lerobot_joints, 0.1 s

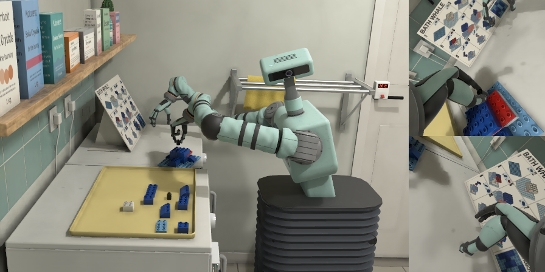R joints 65 48 17 72 99 -129 16, 640 -414 926, -1 0 -100, 86 51 -1, 64, tips 13 1 104, 18 78 105, 3 78 105. L joints 116 19 -73 81 92 -94 98, 549 -156 928, 0 0 -100, -94 34 0, 4, tips 13 -28 104, 13 -52 105, 6 -37 55. Torso joints 126. Base. Camera 497 1696 1527, -3 -95 -30, -100 2 4
{"right_j1.pos": 65.3, "right_j2.pos": 48.0, "right_j3.pos": 16.9, "right_j4.pos": 72.5, "right_j5.pos": 98.7, "right_j6.pos": -129.1, "right_j7.pos": 16.3, "right_grip.pos": 80, "right_thumb_x.pos": 13.0, "right_thumb_y.pos": 0.8, "right_thumb_z.pos": 104.1, "right_index_x.pos": 18.1, "right_index_y.pos": 77.5, "right_index_z.pos": 105.5, "right_middle_x.pos": 3.3, "right_middle_y.pos": 77.6, "right_middle_z.pos": 105.2, "left_j1.pos": 116.0, "left_j2.pos": 19.2, "left_j3.pos": -72.5, "left_j4.pos": 81.2, "left_j5.pos": 91.9, "left_j6.pos": -93.9, "left_j7.pos": 97.9, "left_grip.pos": 4, "left_thumb_x.pos": 13.0, "left_thumb_y.pos": -28.4, "left_thumb_z.pos": 104.4, "left_index_x.pos": 12.9, "left_index_y.pos": -52.0, "left_index_z.pos": 105.4, "left_middle_x.pos": 5.8, "left_middle_y.pos": -37.2, "left_middle_z.pos": 54.5, "t1.pos": 125.7, "forward.pos": 0.0, "left.pos": 0.0, "turn_left.pos": 0.0}

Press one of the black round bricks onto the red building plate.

{"right_j1.pos": 65.3, "right_j2.pos": 48.0, "right_j3.pos": 16.9, "right_j4.pos": 72.5, "right_j5.pos": 98.7, "right_j6.pos": -129.1, "right_j7.pos": 16.3, "right_grip.pos": 80, "right_thumb_x.pos": 12.3, "right_thumb_y.pos": 0.3, "right_thumb_z.pos": 103.9, "right_index_x.pos": 18.1, "right_index_y.pos": 77.5, "right_index_z.pos": 105.5, "right_middle_x.pos": 3.3, "right_middle_y.pos": 77.4, "right_middle_z.pos": 105.2, "left_j1.pos": 116.4, "left_j2.pos": 18.9, "left_j3.pos": -72.9, "left_j4.pos": 81.4, "left_j5.pos": 92.3, "left_j6.pos": -94.6, "left_j7.pos": 99.6, "left_grip.pos": 0, "left_thumb_x.pos": 13.0, "left_thumb_y.pos": -40.4, "left_thumb_z.pos": 100.4, "left_index_x.pos": 14.8, "left_index_y.pos": -40.0, "left_index_z.pos": 101.4, "left_middle_x.pos": 5.7, "left_middle_y.pos": -37.2, "left_middle_z.pos": 54.4, "t1.pos": 125.7, "forward.pos": 0.0, "left.pos": -0.1, "turn_left.pos": 0.0}
